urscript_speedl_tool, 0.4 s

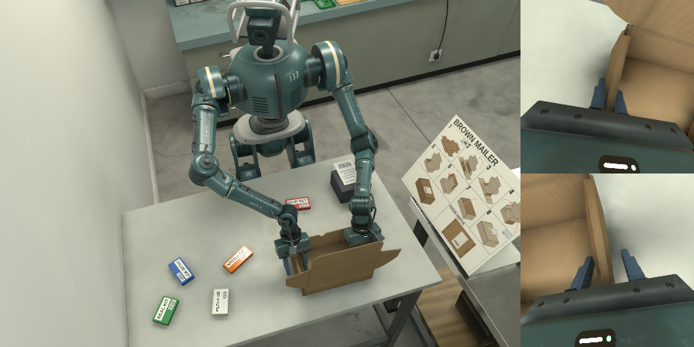R 27 1257 649, 10 91 -41, -96 -2 -27, 50. L 255 1256 679, 9 92 -38, -97 0 -24, 9. Base. Camera 1284, -6 76 65, 100 8 0

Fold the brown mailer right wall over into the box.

speedl(in_tool([0.001, 0.000, 0.000, 0.00, 0.00, 0.00]), a=5) # right
rq_move(23) # right
speedl(in_tool([0.000, 0.000, 0.000, 0.00, 0.00, 0.00]), a=5) # left
rq_move(236) # left
set_base([0.000, 0.000, 0.000])
